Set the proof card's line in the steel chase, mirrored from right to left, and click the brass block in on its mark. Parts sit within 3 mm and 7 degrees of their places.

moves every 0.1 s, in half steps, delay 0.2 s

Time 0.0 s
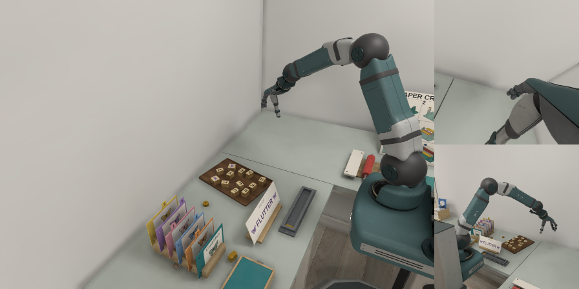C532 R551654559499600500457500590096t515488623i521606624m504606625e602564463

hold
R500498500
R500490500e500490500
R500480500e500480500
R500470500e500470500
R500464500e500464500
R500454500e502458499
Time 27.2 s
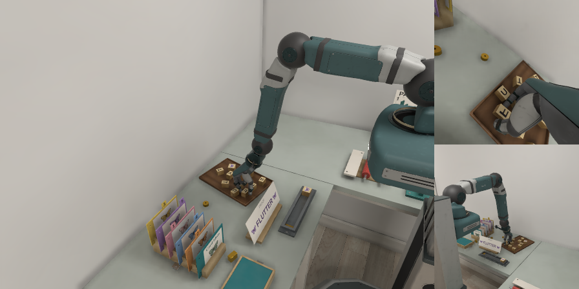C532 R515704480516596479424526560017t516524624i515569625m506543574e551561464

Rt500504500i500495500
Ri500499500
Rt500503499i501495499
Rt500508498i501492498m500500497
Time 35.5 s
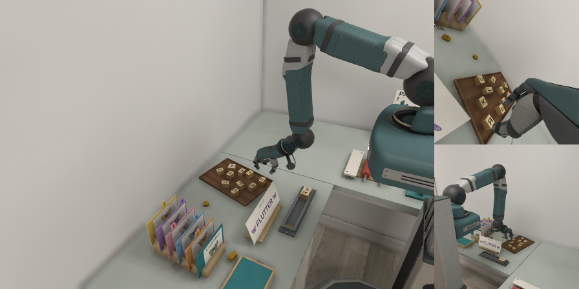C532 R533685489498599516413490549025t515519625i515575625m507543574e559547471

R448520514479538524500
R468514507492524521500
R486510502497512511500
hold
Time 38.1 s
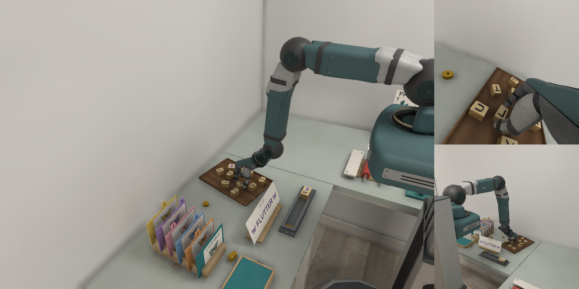C532 R511702491481597486440500580016t515524625i515567626m507543574e554565469

Rm500500497
R501492499t501511498i502488497m500500497
R501476499i501488497m500500497
R509452498506498503500m500500497
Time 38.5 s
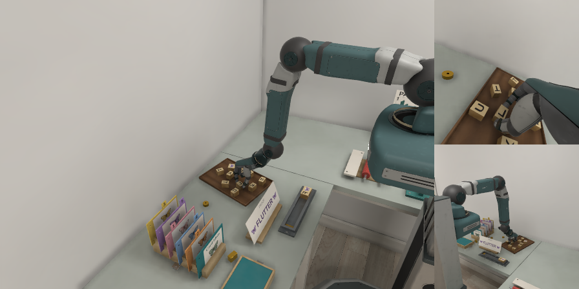C532 R511702491481597485440500580014t515525624i516565626m507544571e554565469

R520430493511496509500
R543422482523494520500t501512497m500500497
R572424467542490535500
R597432455555488537500i502489497m500500497
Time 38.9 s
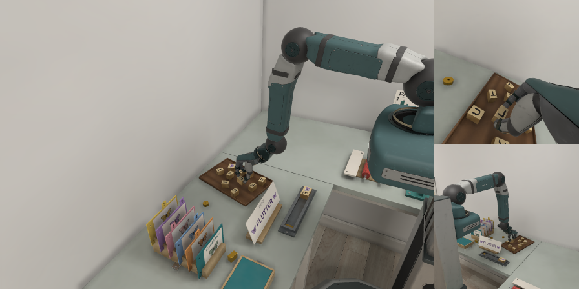C532 R514691490476597491439492578014t515525625i515565626m507544567e555554469

R612448448555488528500
R615464442549490512500
R616476438537490493500m500501499
R615488437524490473500
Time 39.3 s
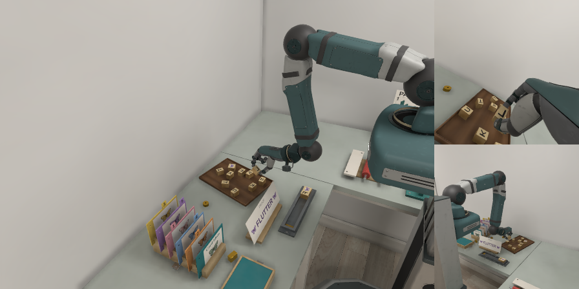C532 R534677482456587522438453563014t515525624i515565626m507544564e556563472

R611502438508488455500
R601522444497486446500
R582550453494488452500
R557568465495490467500
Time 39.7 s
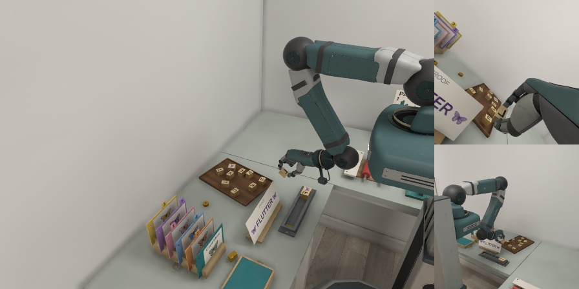C532 R555675471469590531426457551015t515525624i515565626m507545563e557566474

R532568479498494483500
R513552491
R504532496
R501516499
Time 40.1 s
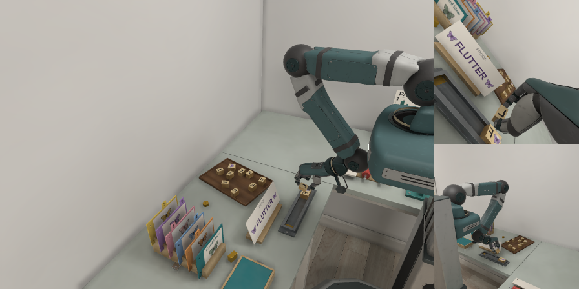C532 R569689463490596528414478546015t515525624i515565626m507545563e558577475

hold
hold
hold
hold
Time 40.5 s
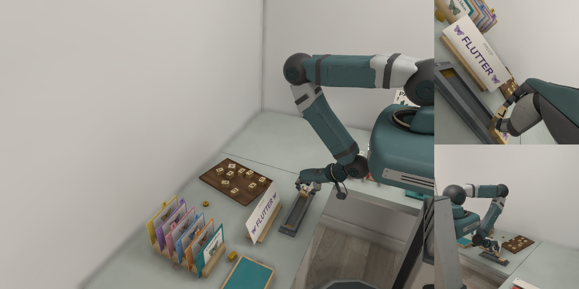C532 R569692463490596527414478546015t515525624i515565626m507545563e558579475

hold
R499516501
R497530503
R499528501
R500518500
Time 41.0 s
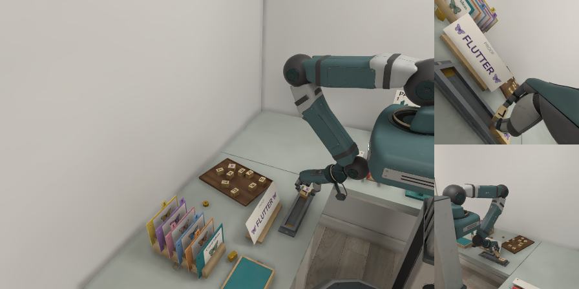C532 R569695464491596527414478546015t515525624i515565626m507545563e558581475

R500512500
R503508500499500499500
R504504499497500494500
R501500499495500491500
